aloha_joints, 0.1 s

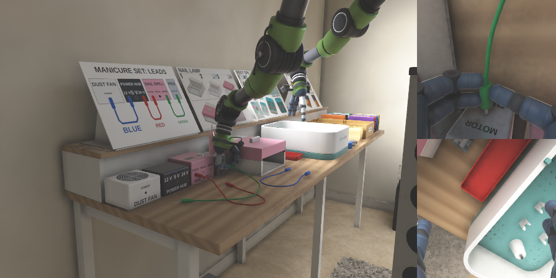R joints 7 51 22 12 -109 15, 658 -248 203, 5 0 -100, 92 -39 5, 126, tips 0 -75 146, 12 74 147, -12 74 147. L joints -6 20 48 -20 -76 -58, 561 179 30, 14 -32 -94, -29 89 -35, 5, tips 0 11 128, 12 -11 129, -12 -11 129. Torso joints 804. Base. Camera -458 824 355, 86 -47 -17, -48 -88 0
[-0.110, 0.354, 0.836, -0.353, -1.327, -1.015, 0.04, 0.000, 0.011, 0.128, 0.012, -0.011, 0.129, -0.012, -0.011, 0.129, 0.120, 0.891, 0.384, 0.210, -1.898, 0.267, 1.00, 0.000, -0.075, 0.146, 0.012, 0.074, 0.147, -0.012, 0.074, 0.147, 0.804, 0.000, 0.000, 0.000]

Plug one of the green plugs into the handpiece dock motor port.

[-0.104, 0.370, 0.819, -0.354, -1.323, -1.018, 0.00, 0.000, 0.001, 0.121, 0.012, -0.005, 0.126, -0.012, -0.004, 0.126, 0.120, 0.892, 0.383, 0.210, -1.898, 0.267, 1.00, 0.000, -0.075, 0.146, 0.012, 0.074, 0.147, -0.012, 0.074, 0.147, 0.804, 0.000, 0.000, 0.000]
